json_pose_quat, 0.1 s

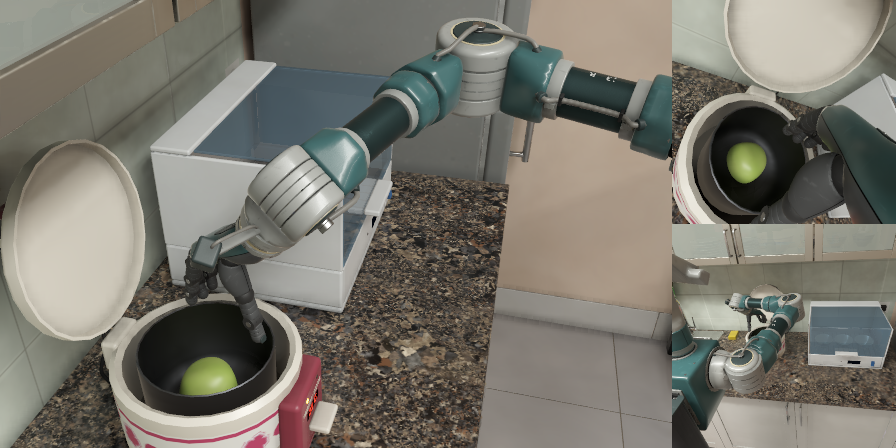R 631 2 1155, 1 0 -100, 91 -42 1, 93, tips 15 -7 125, 21 102 125, 4 100 125, -13 101 122, -27 100 104. Camera 337 584 1687, 22 -81 -54, -97 -26 0
{"arm": {"position": [0.631, 0.002, 1.155], "rotation": [0.004, 0.842, 0.539, 0.005], "gripper": 0.093, "thumb": [0.015, -0.007, 0.125], "index": [0.021, 0.102, 0.125], "middle": [0.004, 0.100, 0.125], "ring": [-0.013, 0.101, 0.122], "little": [-0.027, 0.100, 0.104]}}

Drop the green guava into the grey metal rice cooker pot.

{"arm": {"position": [0.617, 0.009, 1.165], "rotation": [0.003, 0.842, 0.539, 0.002], "thumb": [0.015, -0.008, 0.125], "index": [0.021, 0.101, 0.126], "middle": [0.004, 0.101, 0.126], "little": [-0.027, 0.101, 0.105]}}
